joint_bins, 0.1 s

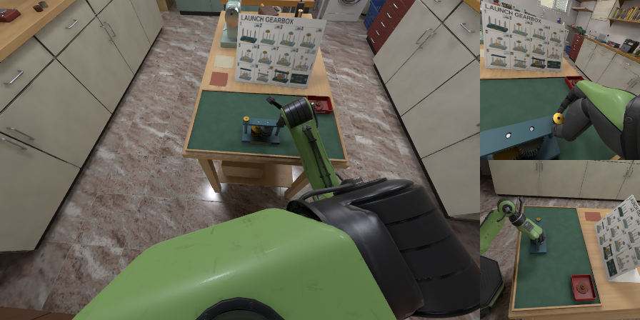R joints 7 26 126 -101 69, 483 -307 126, 27 15 -95, 51 -86 1, 14, tips 14 28 124, 16 68 125, 7 44 66, -10 40 58. Torso joints 685. Base. Camera 110 -18 639, 43 -13 -89, -29 -96 0

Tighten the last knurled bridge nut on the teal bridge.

133 125 125 127 84 44 128 127 128 128 128 128 128 128 130 128 128 131 128 128 128 128
